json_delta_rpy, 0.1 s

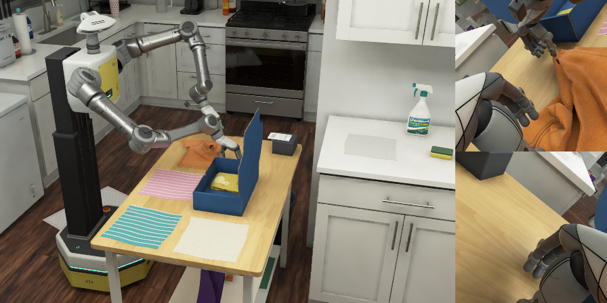R 763 -85 31, 0 -1 -100, 100 -4 0, 38, tips 14 24 134, 25 78 135, 6 77 136, -11 78 132. L 616 112 80, 0 -1 -100, -87 50 0, 38, tips 14 -23 134, 25 -78 135, 6 -78 136, -11 -78 131. Base. Camera 1223 -2333 1245, -19 87 -45, 98 21 0

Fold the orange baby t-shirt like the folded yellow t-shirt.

{"left": {"position": {"x": -0.7, "y": -0.8, "z": -1.9}, "rotation": {"roll": 0.0, "pitch": 0.0, "yaw": 1.2}, "grip": 0.41, "thumb": {"thumb_x": 0.3, "thumb_y": 1.5, "thumb_z": -0.2}, "index": {"index_x": 0.0, "index_y": -1.6, "index_z": 0.0}, "middle": {"middle_x": 0.0, "middle_y": -1.5, "middle_z": 0.0}, "ring": {"ring_x": 0.0, "ring_y": -1.4, "ring_z": 0.0}}}
